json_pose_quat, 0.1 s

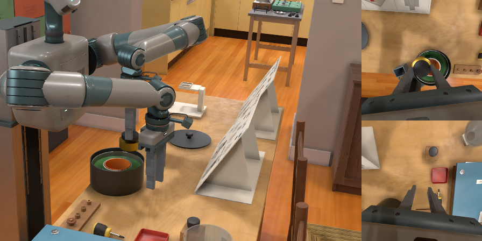R 562 -322 151, 0 0 -100, -13 -99 0, 40. L 384 -86 175, 0 1 -100, 26 -97 -1, 57. Base. Camera 979 -1506 846, -26 89 -37, 95 31 6
{"right": {"position": [0.562, -0.322, 0.151], "rotation": [0.002, -0.998, 0.064, 0.000], "gripper": 0.040}, "left": {"position": [0.384, -0.086, 0.175], "rotation": [0.005, -0.992, -0.129, -0.002], "gripper": 0.057}, "base": [0.000, 0.000, 0.000]}

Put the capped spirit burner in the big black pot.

{"right": {"rotation": [0.001, -0.998, 0.064, 0.000]}, "left": {"position": [0.366, -0.132, 0.167], "rotation": [0.001, -0.994, -0.112, -0.002], "gripper": 0.047}}
